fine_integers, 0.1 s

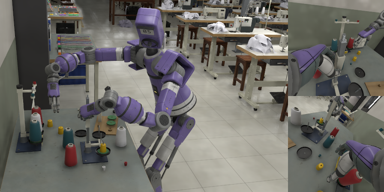R 611 -181 167, 1 -1 -100, 32 95 0, 88, tips 15 -4 124, 24 98 125, 6 98 125, -10 40 66. L 546 118 217, -23 -55 -80, -94 34 3, 17, tips 16 -29 124, 24 -61 125, 7 -61 125, -10 -43 56. Base. Camera 1189 1596 985, -52 -77 -37, -84 53 6
61073,-18096,16656,5126,30914,-68,8768,1526,-434,12411,2393,9849,12510,585,9818,12494,-1036,4045,6578,54589,11754,21669,14772,-20886,4542,1666,1564,-2942,12415,2405,-6121,12468,678,-6095,12485,-988,-4339,5603,0,0,0

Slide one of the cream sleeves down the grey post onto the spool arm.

61051,-18099,16641,5126,30914,-72,8794,1520,-500,12412,2393,9866,12506,585,9836,12494,-1035,4045,6589,54590,11754,16569,14788,-20881,4540,215,1728,-5003,11740,2205,-5320,12268,579,-4920,11921,-987,-4347,5606,12,9,1
